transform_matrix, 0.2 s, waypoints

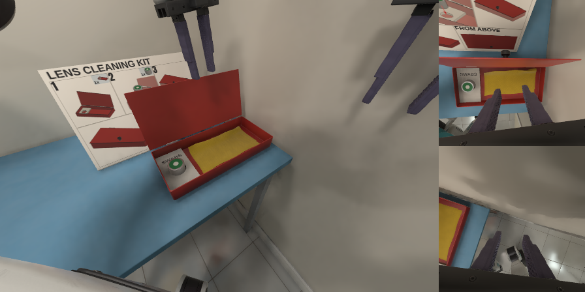R 438 -209 273, 11 -11 -99, -53 -85 3, 46. L 556 156 262, 8 -13 -99, 83 -53 14, 45. Base. Camera 151 18 379, 71 16 -68, 22 -97 0
right matrix: 0.843 -0.527 0.110 0.438 -0.517 -0.849 -0.107 -0.209 0.149 0.033 -0.988 0.273; gripper: 0.046
left matrix: 0.545 0.834 0.084 0.556 0.836 -0.532 -0.135 0.156 -0.068 0.144 -0.987 0.262; gripper: 0.045
base: 0.000 0.000 0.000

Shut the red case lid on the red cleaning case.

right matrix: 0.843 -0.527 0.109 0.439 -0.517 -0.849 -0.107 -0.209 0.149 0.034 -0.988 0.272
left matrix: 0.610 0.786 0.099 0.582 0.791 -0.597 -0.136 0.200 -0.048 0.161 -0.986 0.262
base: 0.000 0.000 0.001
